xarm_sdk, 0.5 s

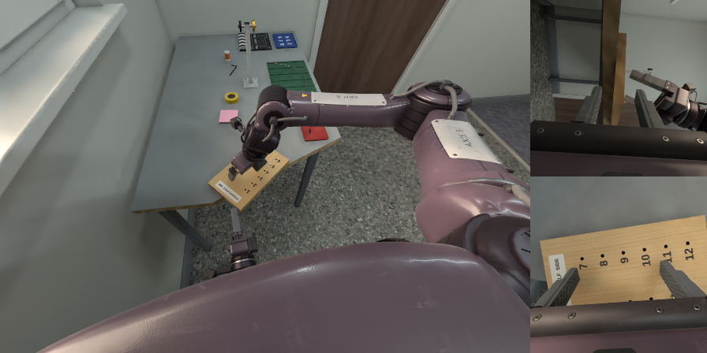R 498 -65 45, 33 19 -92, 50 -87 0, 110. L 354 1 7, 100 -7 0, 0 0 100, 45. Camera 121 -20 566, 52 -16 -84, -29 -96 0
right.set_servo_cartesian([497.7, -65.5, 45.2, -179.7, -22.7, 29.6])
right.set_gripper_position(850)
left.set_servo_cartesian([354.1, 0.8, 6.9, 90.0, 0.2, 85.8])
left.set_gripper_position(346)

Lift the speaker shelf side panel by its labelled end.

right.set_servo_cartesian([542.4, -131.6, 125.1, -173.8, -18.8, 16.5])
right.set_gripper_position(436)
left.set_servo_cartesian([410.7, -18.2, 6.7, 90.5, 0.4, 87.4])
left.set_gripper_position(225)
